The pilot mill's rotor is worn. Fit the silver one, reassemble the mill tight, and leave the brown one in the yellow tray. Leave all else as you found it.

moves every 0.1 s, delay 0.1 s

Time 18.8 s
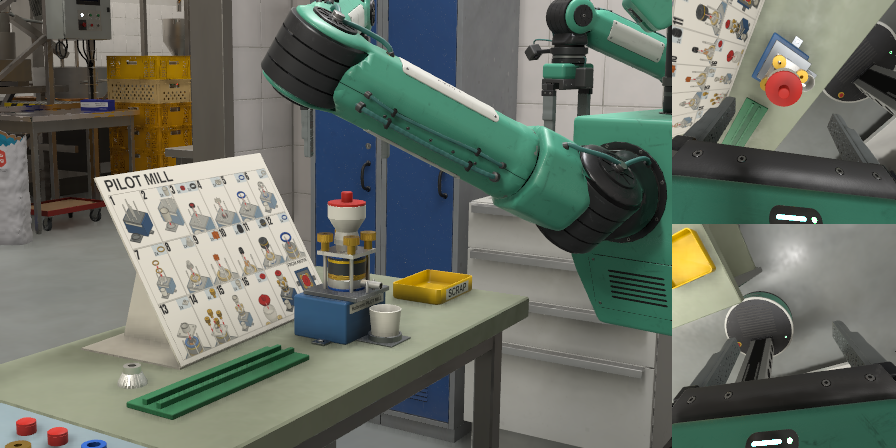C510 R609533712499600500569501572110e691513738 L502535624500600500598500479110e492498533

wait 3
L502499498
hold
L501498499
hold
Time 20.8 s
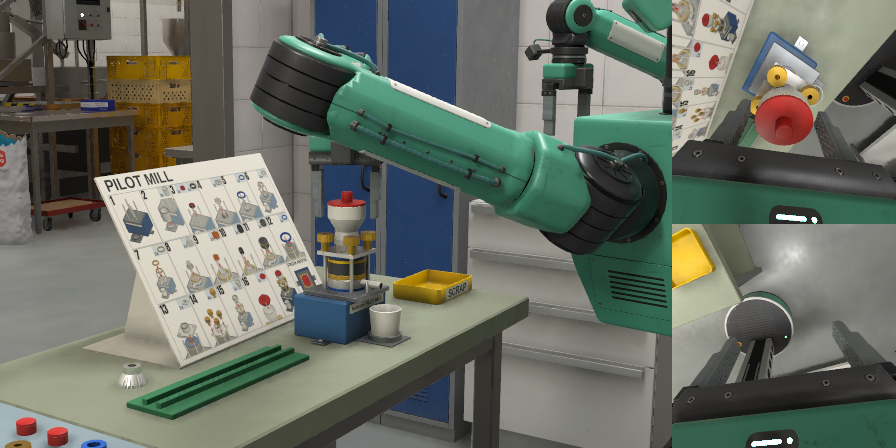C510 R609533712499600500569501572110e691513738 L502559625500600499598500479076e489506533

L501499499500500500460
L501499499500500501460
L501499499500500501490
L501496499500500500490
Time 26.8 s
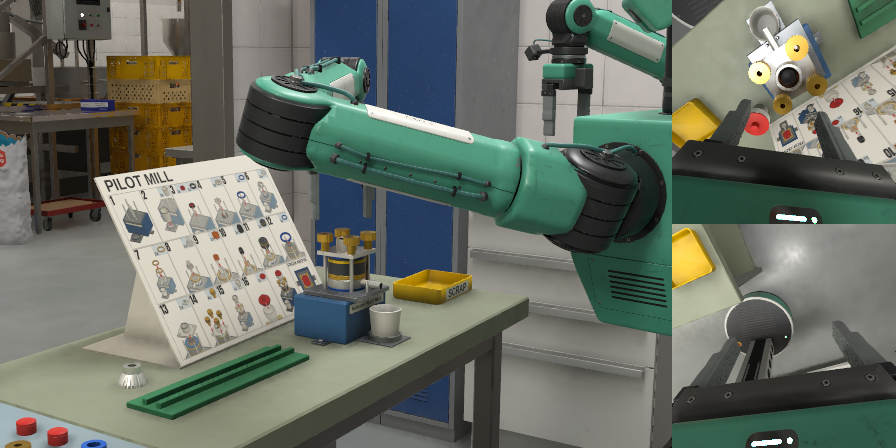C510 R609533712499600500569501572110e691513738 L500561633500600499403500477076e483517542

hold
L501499499500500500500
hold
hold
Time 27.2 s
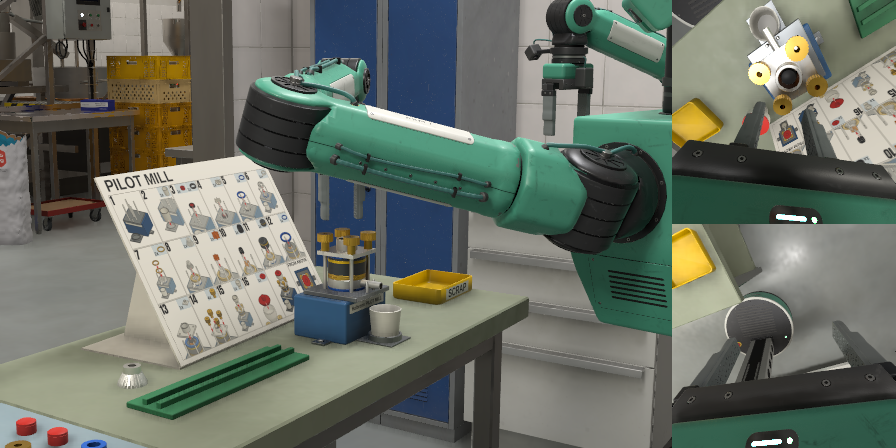C510 R609533712499600500569501572110e691513738 L500561633500600500403500477036e483517542

hold
L500503499
L500509500
L501513500
L501512500
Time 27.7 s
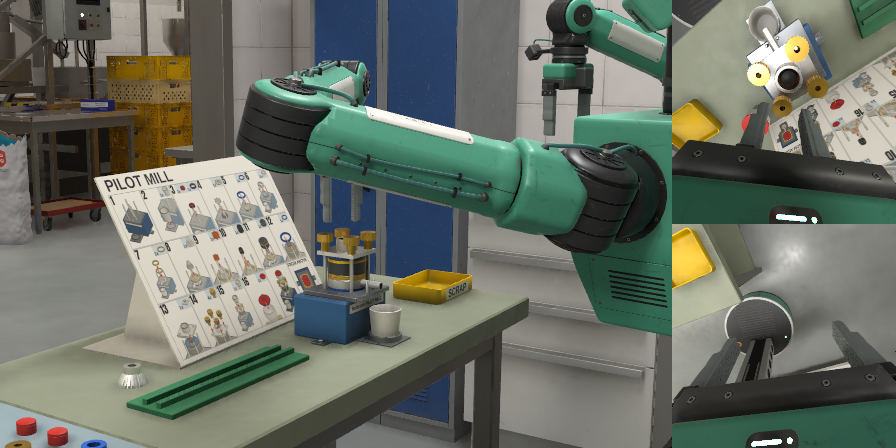C510 R609533712499600500569501572110e691513738 L500563633500600500403500477036e483518542

L501508499
hold
hold
hold
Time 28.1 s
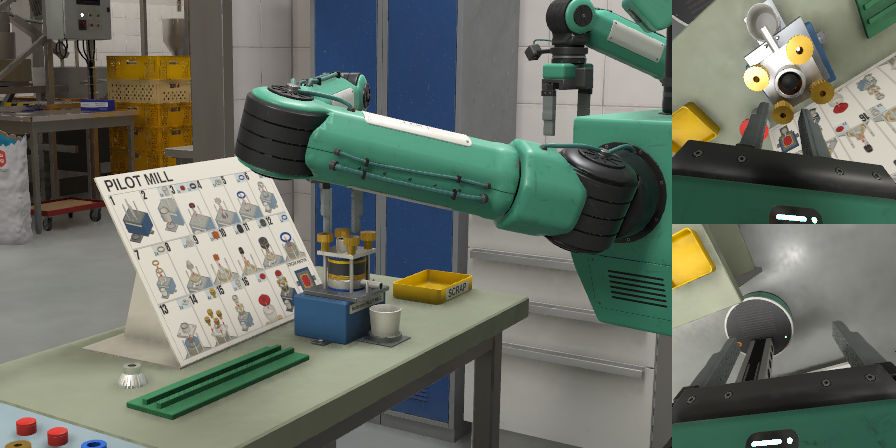C510 R609533712499600500569501572110e691513738 L500567634500600500403500477036e482520542

L501499499500476500464e501495501
L501499499500452500500
L501499500500444500500e502492502
L500499499500444500500
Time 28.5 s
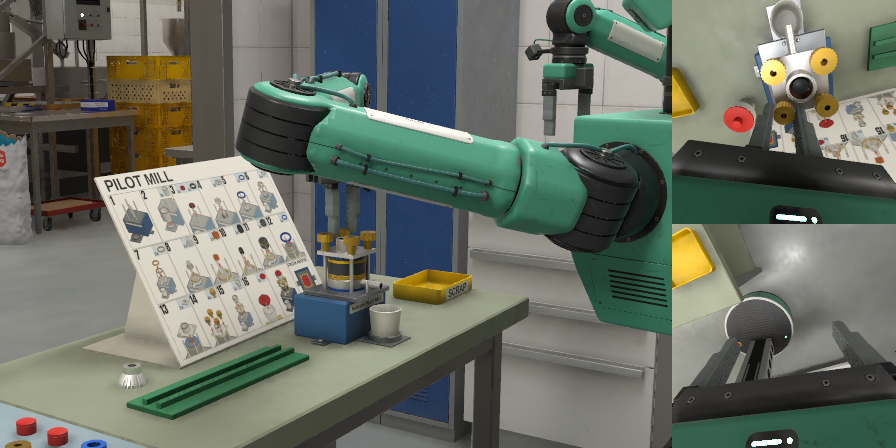C510 R609533712499600500569501572110e691513738 L501567634500600500430500428024e483517542

L500499499500444500500
L500499499500443500500e502492501
L499499499500443500500
L499499499500443500500e502493500
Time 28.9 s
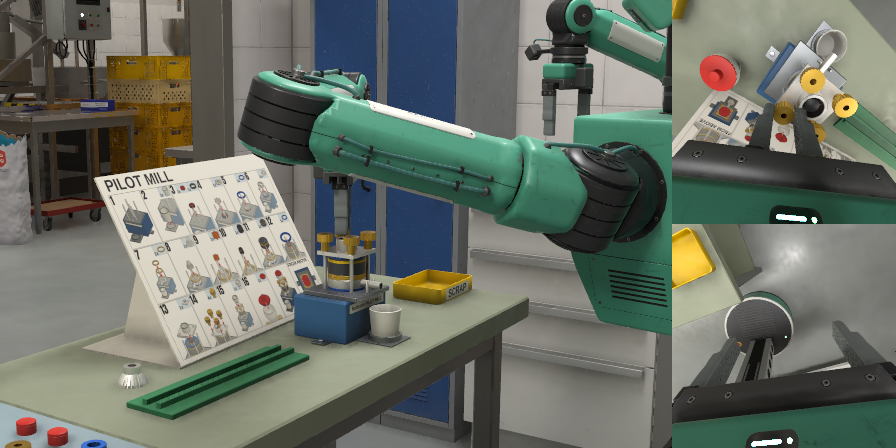C510 R609533712499600500569501572110e691513738 L501567634500600500498500400024e484515542

L499499499499443500500
L500499499499444500500e503490502
L500499499499444500500
L500499499499443500500e503490502
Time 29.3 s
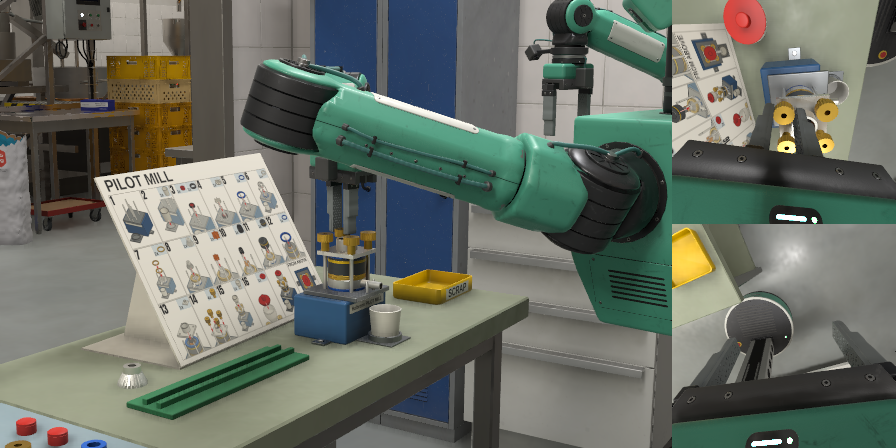C510 R609533712499600500569501572110e691513738 L501567634500600501574500432024e485512541

L500499498499443500500
L500499498499443500500e503491501
L500499498499443500500
L500499498500444500500e503491502
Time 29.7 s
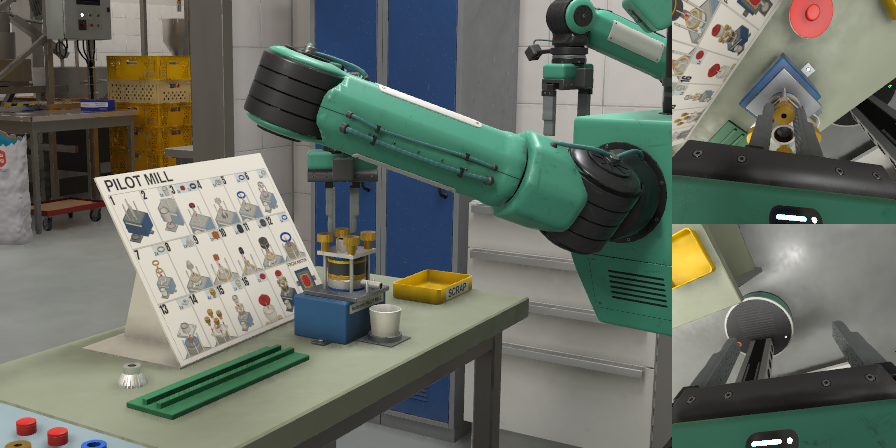C510 R609533713499600500569501572110e691513738 L500566634500600500599500512024e486508541

L500499498500444500500
L500499498500443500500e504490502
L500499498500443500500
L501499499500444500500e505488502
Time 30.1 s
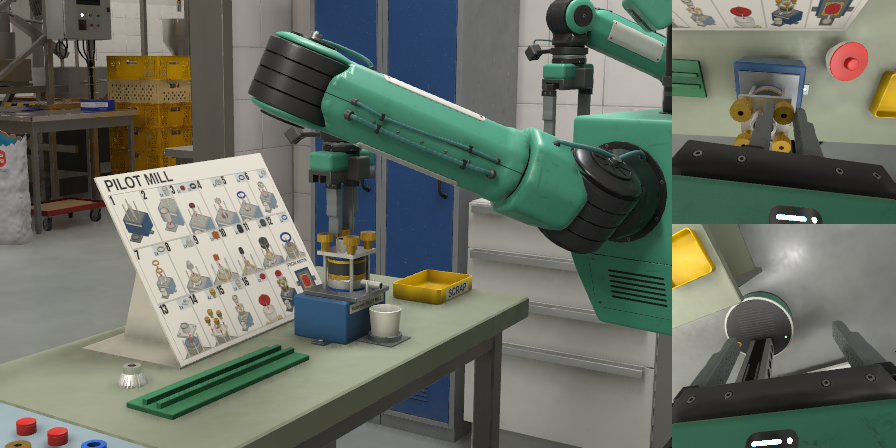C510 R609533713499600500569501572110e691513738 L500566634499600500556500583024e487504541

L501500499500444499500
L501500499500443499500e505488503
L501500499500443500500
L501500499499444500500e506487504
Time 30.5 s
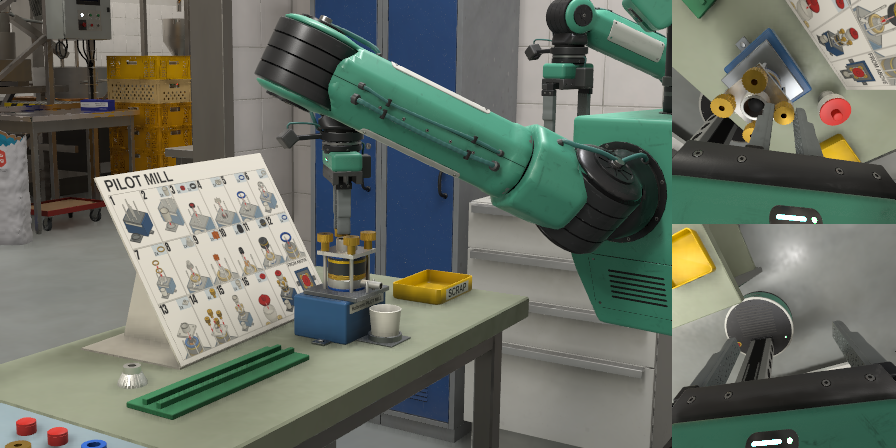C510 R609533712499600500569501572110e691513738 L500566634500600500474500597024e490499542

L501500499499444500500
L501500499499447500500e506488504
L500500499500467500500
L500500499500488500500
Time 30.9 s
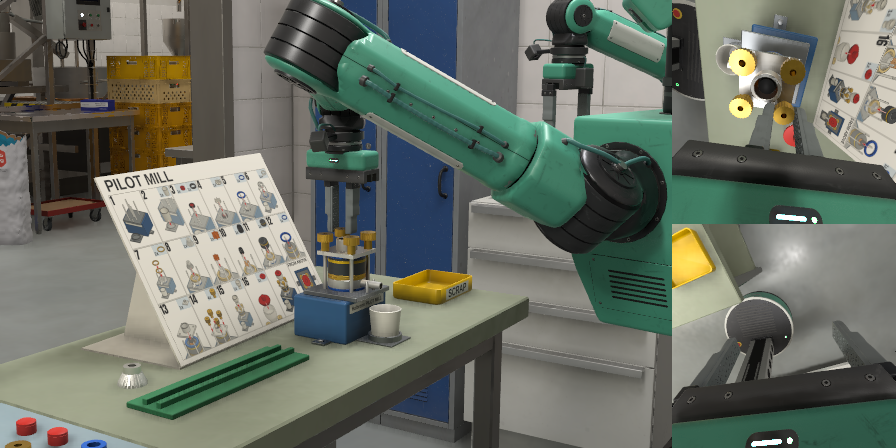C510 R609533712499600500569501572110e691513738 L500566634499600500414499550024e493494542

hold
hold
L501500499500525500512
L501500499500549500500e493512500
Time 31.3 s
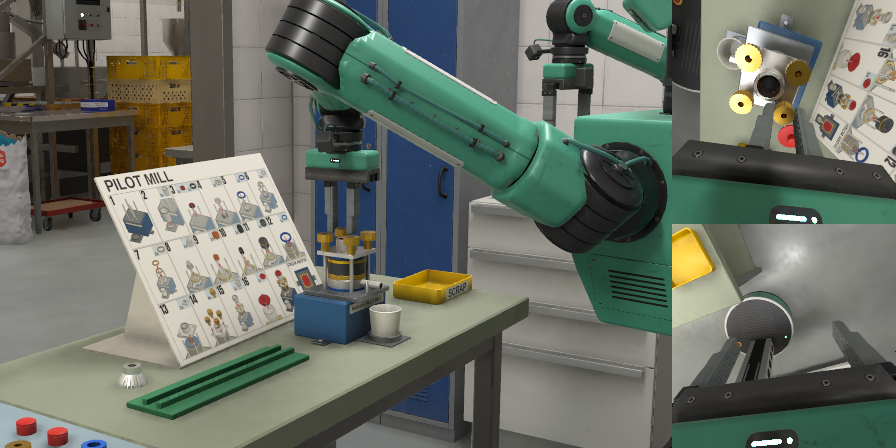C510 R609533712499600500569501572110e691513738 L500566634499600500413499550025e493493542

L500500499500558500500
L500499499500558500500e494512501
L500499499500558500500
L501498499500558500500e494512501
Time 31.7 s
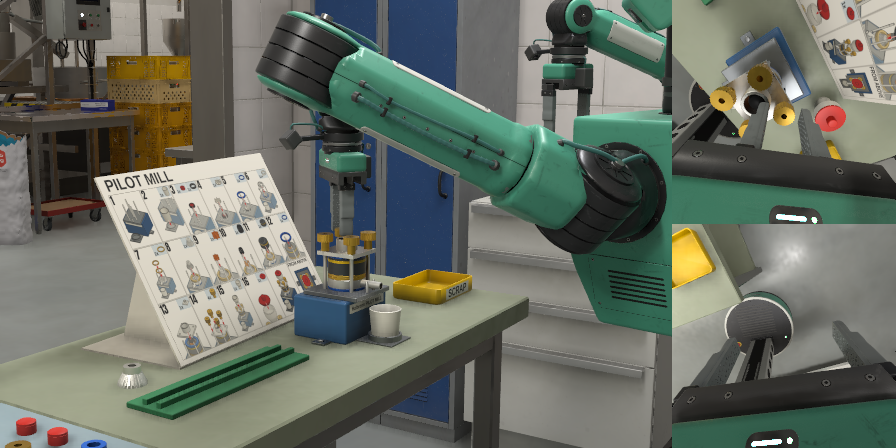C510 R609533712499600500569501572110e691513738 L500567634500600500482500598036e490498542

L501499500501558500500
L501499499500559500500e495510501
L500500499500559500500
L500499499500558500500e496509502
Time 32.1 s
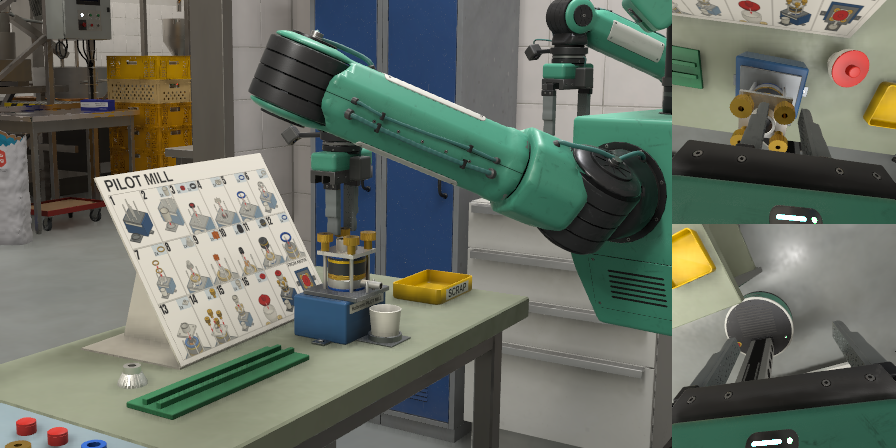C510 R609533712499600500569501572110e691513738 L500566634499600500565500576036e488504541

L501500499500558500500
L501499499500558500500e496509502
L501499499500558500500
L501499499500558500500e497508502
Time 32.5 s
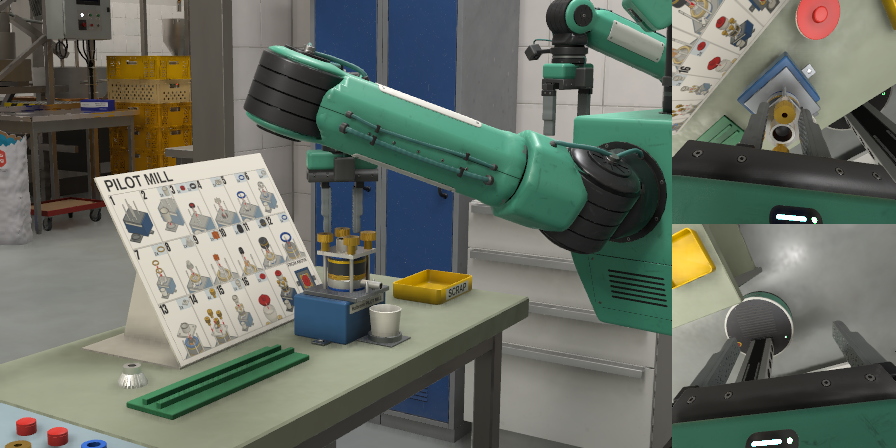C510 R609533712499600500569501572110e691513738 L500566633500600500600500499036e486508541

L500500499500558500500
L500499499501558500500e497509501
L501499499501558500500
L501499499500558500500e497507503
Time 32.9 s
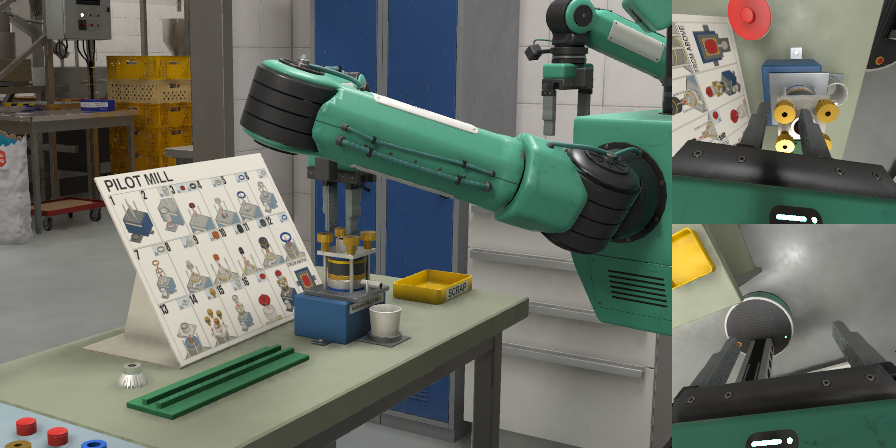C510 R609533712499600500569501572110e691513738 L500566634500600500563500422036e485512541

L501500499500558500500
L501499500501558500500e498507502
L501499499501558500500
L500499499500558501500e498506503
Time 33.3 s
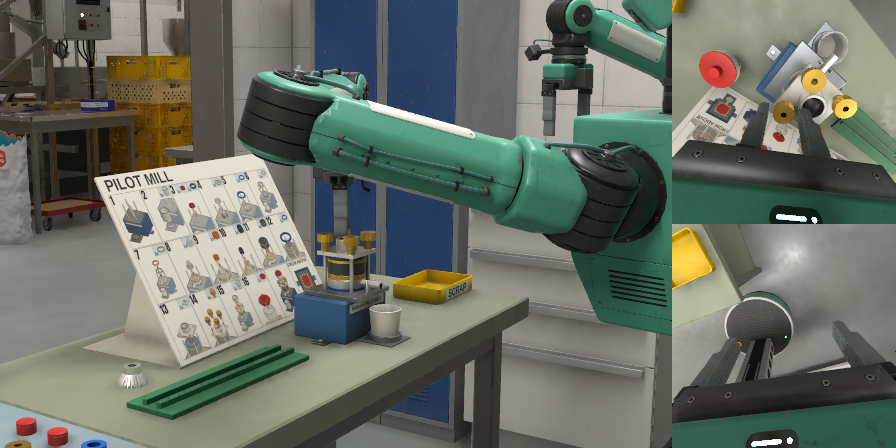C510 R609533712499600500569501572110e691513738 L500566634500600500480500402036e484515542

L500500499500558501500
L501499500500559500500e498505502
L501499499500559500500
L501499499501554500500
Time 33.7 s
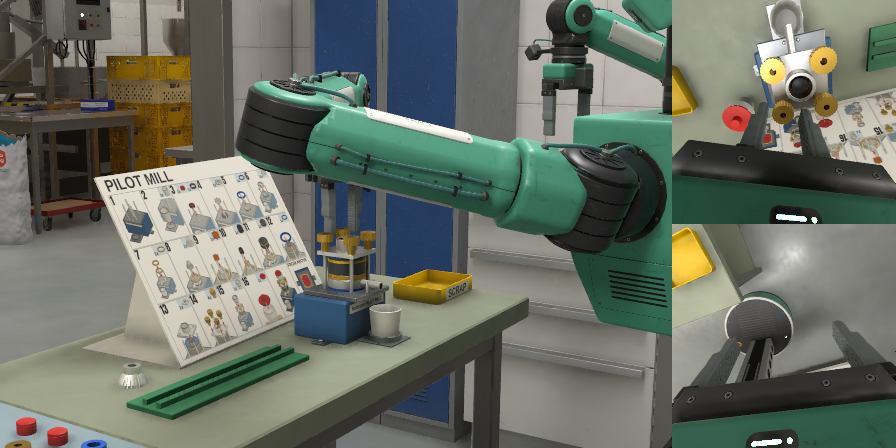C510 R609533712499600500569501572110e691513738 L500566634500600500412500453036e483518542

L501500499501533500500
L500499499500512500500
hold
hold
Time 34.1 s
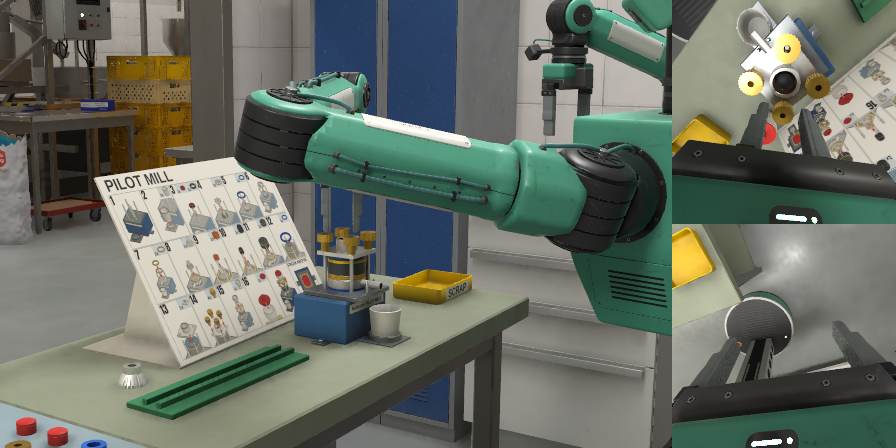C510 R609533712499600500569501572110e691513738 L500566633500600500400500493036e482521542

hold
hold
L501500499500475500464e501495501
L501500499500451500500
L500499499500442500500e502492500
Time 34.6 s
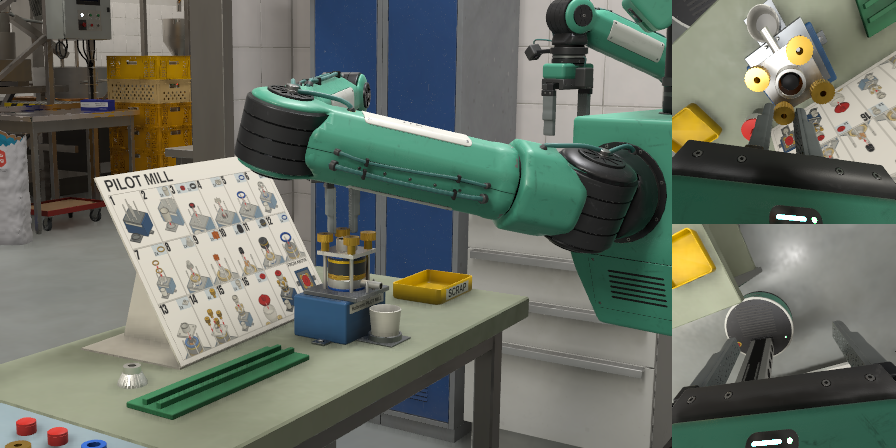C510 R609533712499600500569501572110e691513738 L501567633500600500405500468024e482520542

L499499499500442500500
L499499499500442500500e502493501
L499499499500442500500
L499499499500441500500e503490501
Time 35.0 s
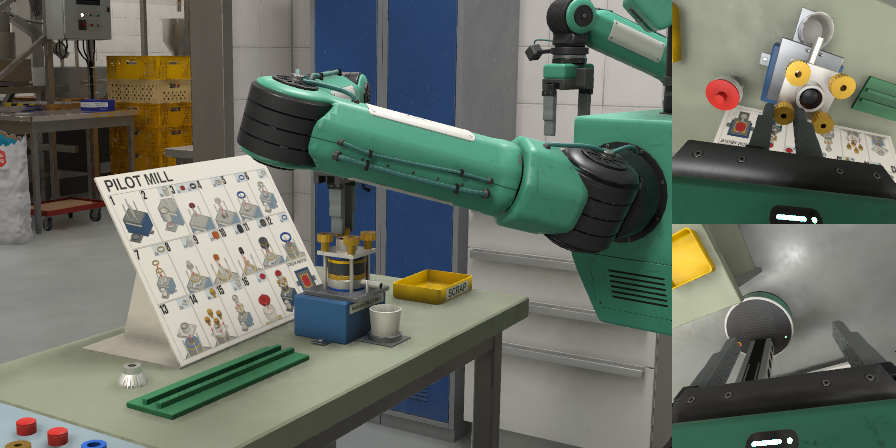C510 R609533713499600500569501572110e691513738 L501566634500600500464500407023e483517542

L499499499499441500500
L499499499499442500500
L499499498499442500500e502493502
L499499498499442500500
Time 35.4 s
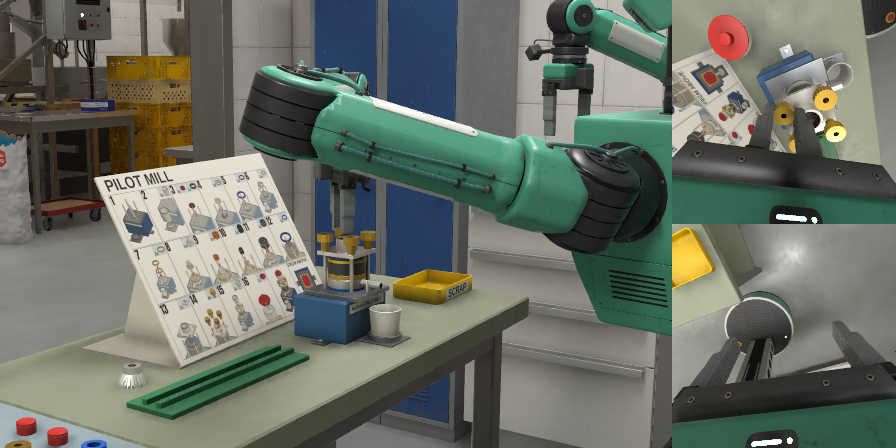C510 R609533713499600500569501572110e691513738 L501566634500600501549500413023e484514541

L499499498499442500500e503490501
L499499498499441500500
L500499498499441500500e503490502
L500499498499442499500
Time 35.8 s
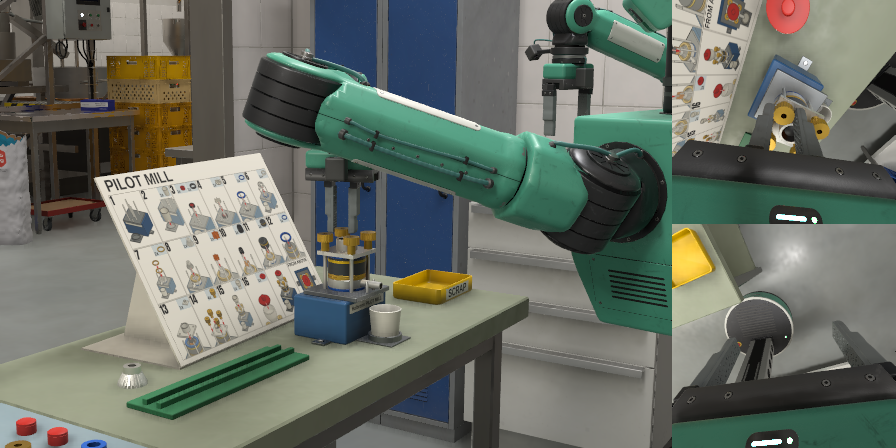C510 R609533713499600500569501572110e691513738 L501566634500600501599501483023e485510541

L500499498499442499500e504489502
L500499498499442499500
L500499498499442500500e504489502
L500499498500442500500
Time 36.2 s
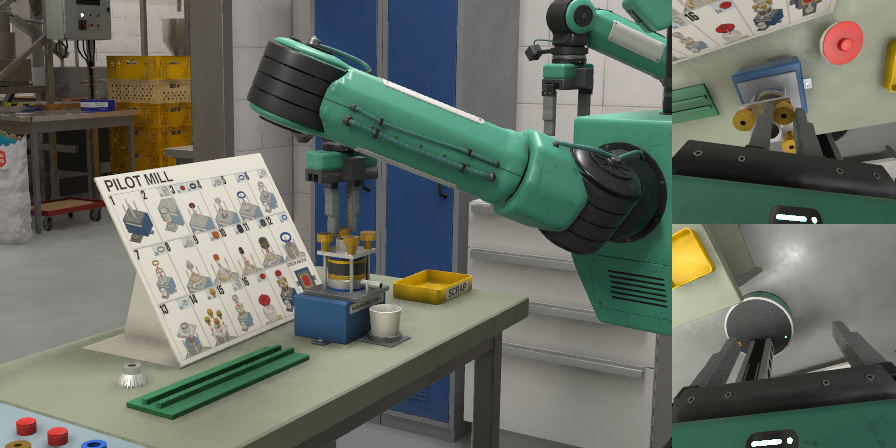C510 R609533713499600500569501572110e691513738 L500566634500600500576500565023e487506541

L500499498500442500500e505488502
L500499498500442500500
L501499498499441500500e505488503
L501499498499441500500
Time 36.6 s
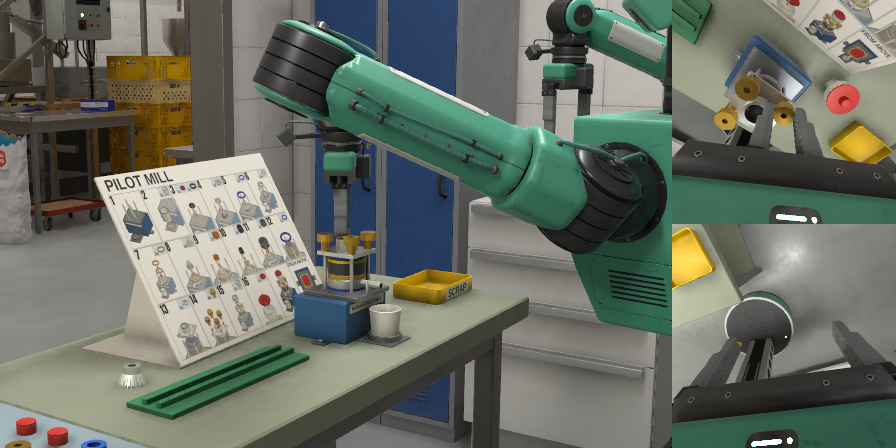C510 R609533712499600500569501572110e691513738 L500566634500600500499500600023e489501541

L501499499499442500500e506486504
L501499499499442500500
L500499499499446500500e507486504
L500499499500466500500
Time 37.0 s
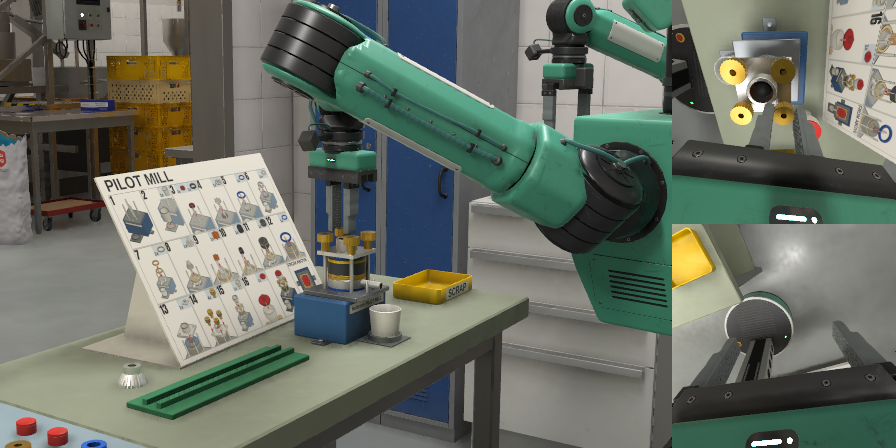C510 R609533712499600500569501572110e691513738 L500566634500600500422499563023e492496542

L500499499500488500500
hold
hold
L500499499500525500512
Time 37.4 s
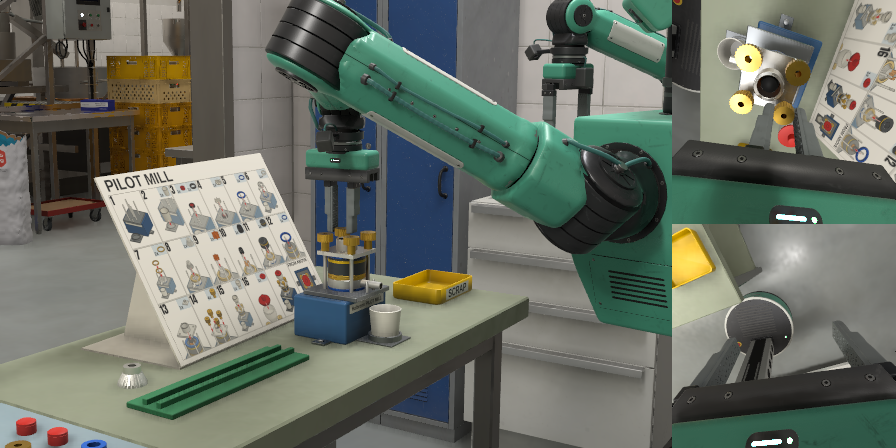C510 R609533712499600500569501572110e691513738 L500566634500600500411499546023e493493542

L500499499500549500500e493512501
L500499499500557500500
L501499499500558500500e493513501
L501499499500559500500
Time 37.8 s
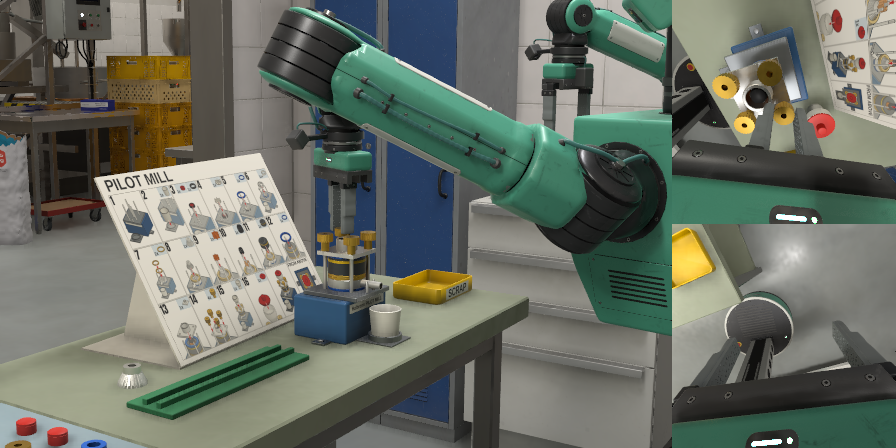C510 R609533713499600500569501572110e691513738 L500566634500600500461500592023e491497542

L501499499500559500500e494511501
L501499498500558500500
L500499499500558500500e495511501
L500500499500558500500
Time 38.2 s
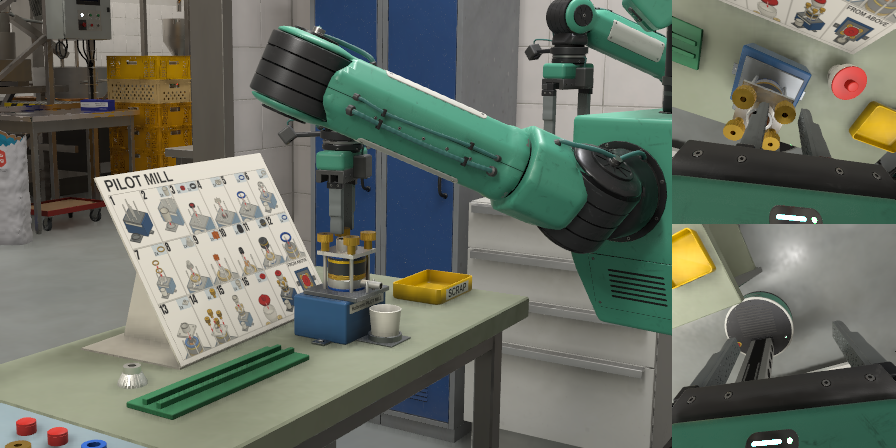C510 R609533712499600500569501572110e691513738 L500566633499600500546500589035e488503541

L501500499500558500500e496510502
L501500499500558500500
L501499499500558500500e496509501
L500499500500558500500
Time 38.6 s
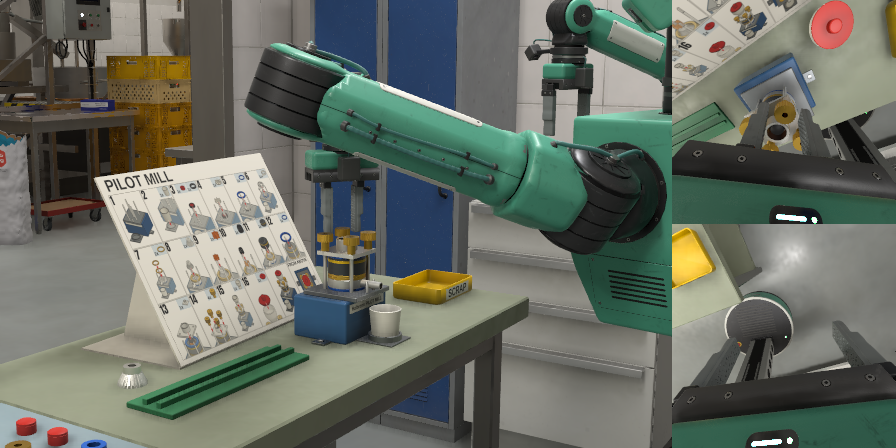C510 R609533712499600500569501572110e691513738 L500566633500600500598500521035e486507541

L501499500500558500500e497507503
L501499499500558500500
L501499499501558500500e497508501
L500500499501558500500
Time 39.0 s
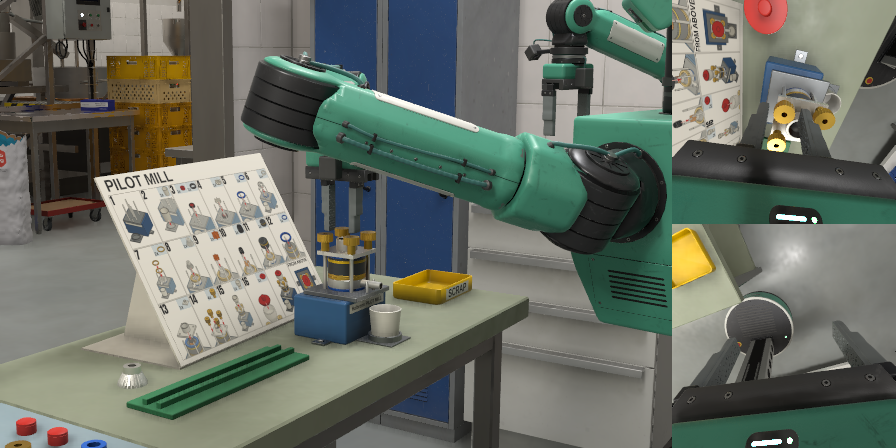C510 R609533712499600500569501572110e691513738 L500566634500600500579500438035e485511542

L500499499500559500500e497508502
L501499499500559500500
L501499499500558500500e498506502
L501500499500558501500
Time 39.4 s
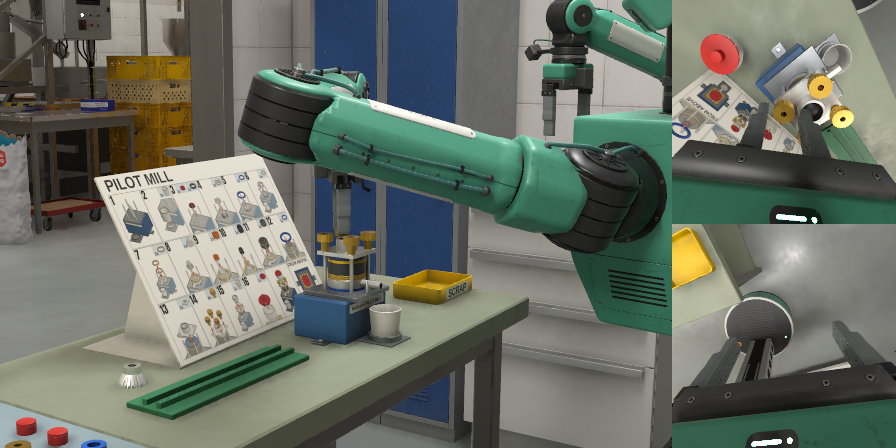C510 R609533712499600500569501572110e691513738 L500566634500600500502500400035e484515542

L501499499501558500500
L501499499501558500500e498507502
L500499499500558500500
L501499499500558500500e498506503
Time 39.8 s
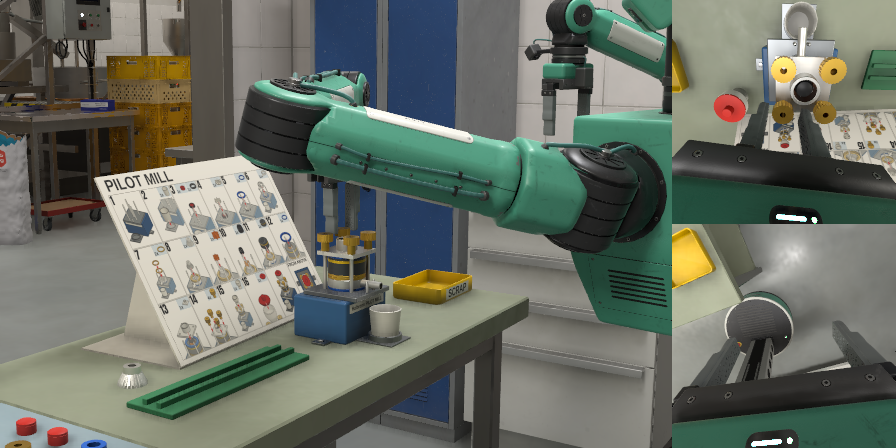C510 R609533712499600500569501572110e691513738 L500566633500600500424500435035e483518542

L501500500501554500500
L501500499501534500500
L500499499500512500500
hold
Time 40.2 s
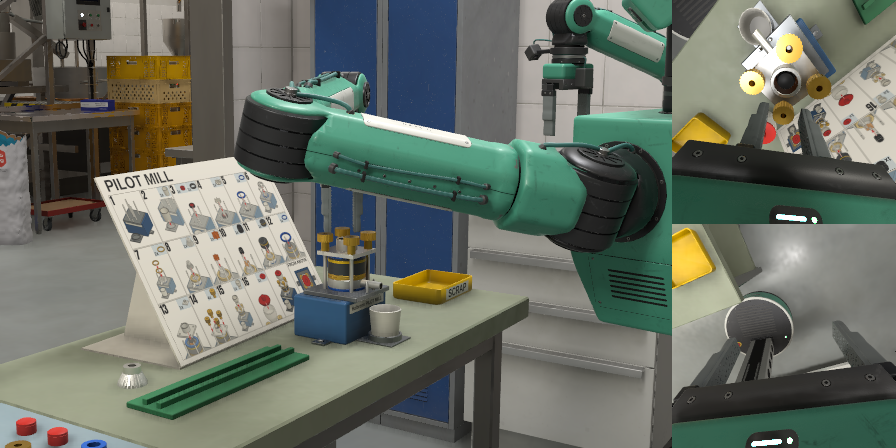C510 R609533712499600500569501572110e691513738 L500566633500600500400500492035e482521542

hold
hold
hold
L501499499500475500464e501495500
L501499499500451500500
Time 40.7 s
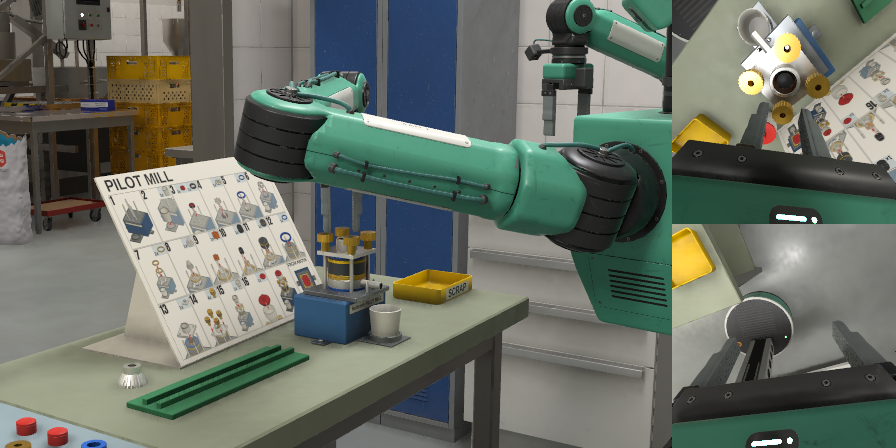C510 R609533712499600500569501572110e691513738 L500566634500600500401500487035e482521542

L501499499500443500500e502492500
L499499499500442500500
L499499499500442500500e502493500
L499499499499442500500
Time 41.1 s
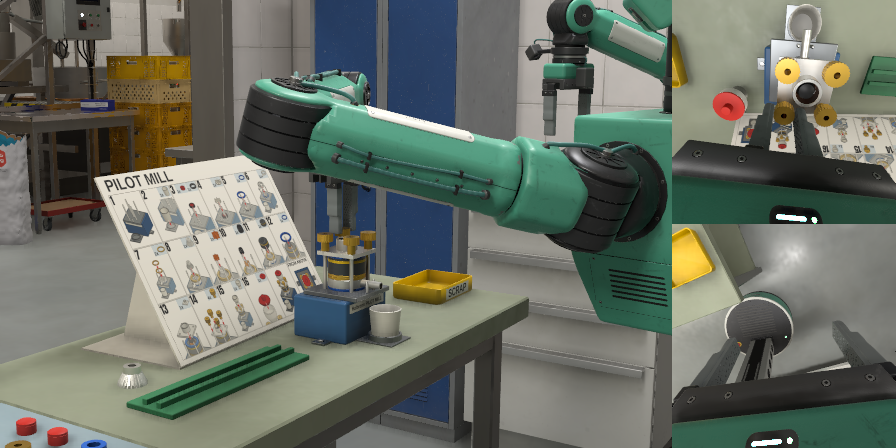C510 R609533712499600500569501572110e691513738 L501566634500600500445500417024e483518542

L499499499499441500500e502492501
L499499498499441501500
L499499498499442501500e503490502
L499499498499442500500
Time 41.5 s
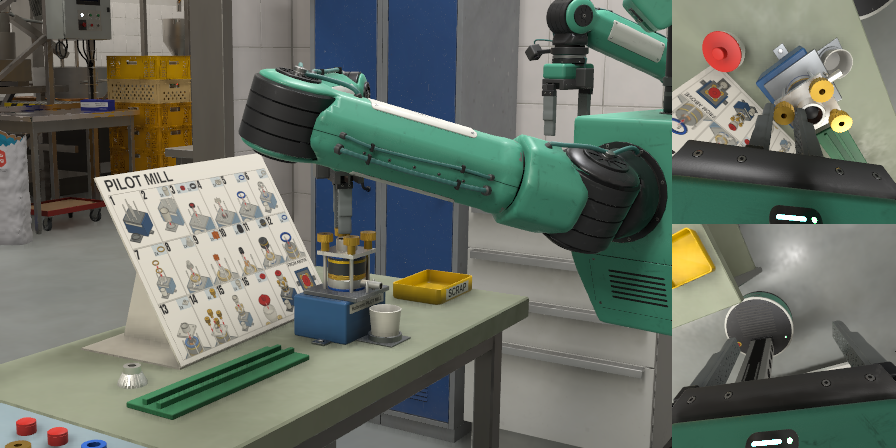C510 R609533713499600500569501572110e691513738 L501566634500600500529500404024e484515541

L499499498499442500500
L499499498499442500500e503490502
L499499498499441500500
L500499498499441500500e503490502
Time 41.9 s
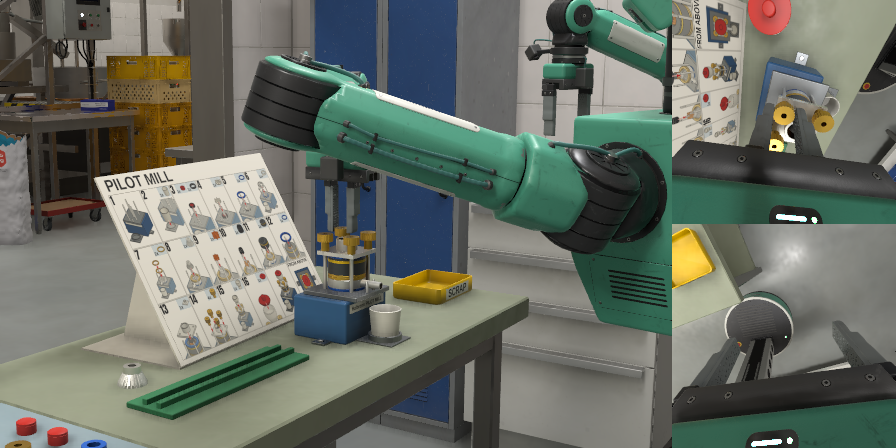C510 R609533713499600500569501572110e691513738 L501566634500600501592500461024e485511541

L500499498499442500500
L500499498499442499500e504489503
L500499498500442499500
L500499498500442500500
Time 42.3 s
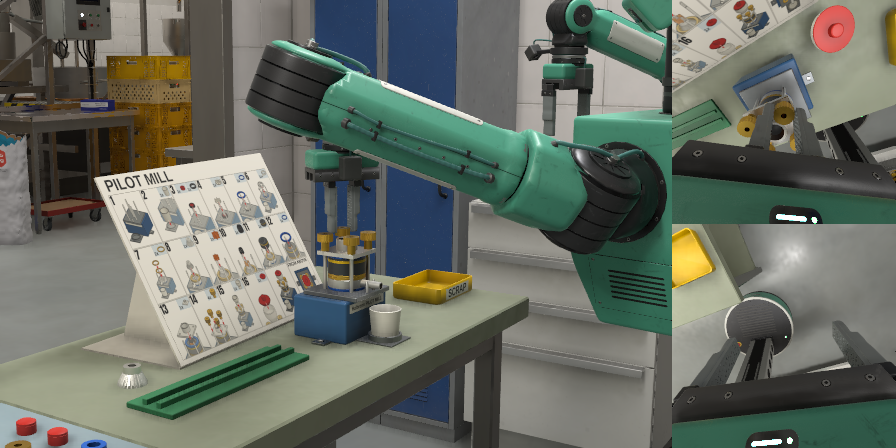C510 R609533713499600500569501572110e691513738 L500566634500600500588500547024e487507541

L500499498500442500500e504490502
L500499498500442500500
L500499498499442500500e505488502
L500499498499441500500
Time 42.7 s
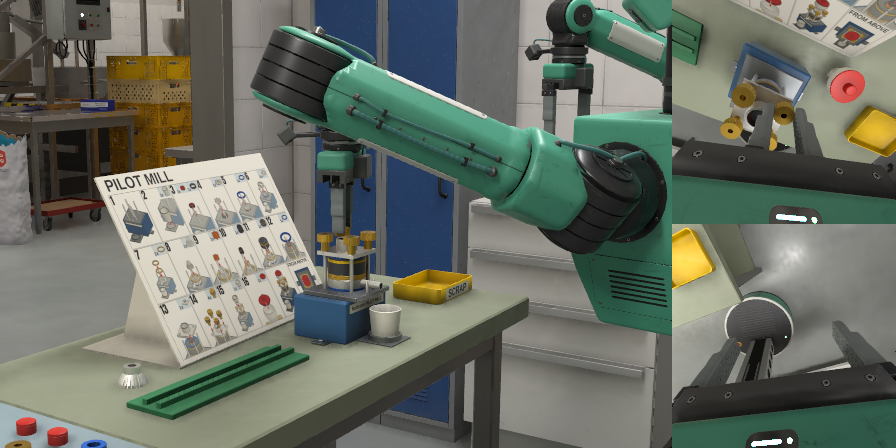C510 R609533713499600500569501572110e691513738 L500566634500600500521500598024e488503541

L500499498500441500500e506487503
L500499498499442500500
L500499498499442500500e507485505
L500499498499446500500
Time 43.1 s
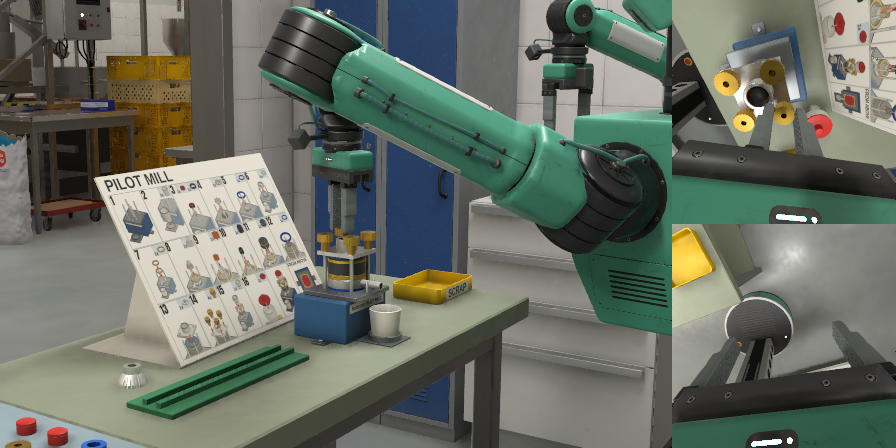C510 R609533712499600500569501572110e691513738 L500566634500600500438500578024e491497541

L500499498499466500500
L500499499500488500500
hold
hold
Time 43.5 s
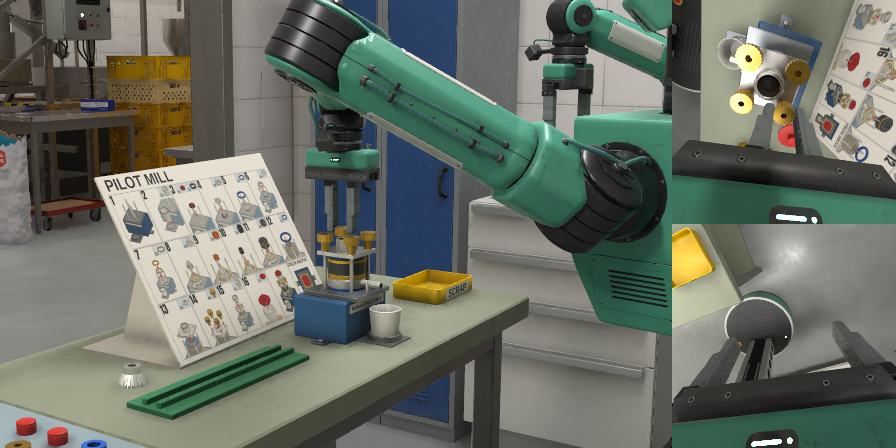C510 R609533713499600500569501572110e691513738 L500566634500600500411500546024e493494542

L500499499500525500512e497505501
L500499499500549500500
L500499499500558500500e493513501
L501500499500558500500
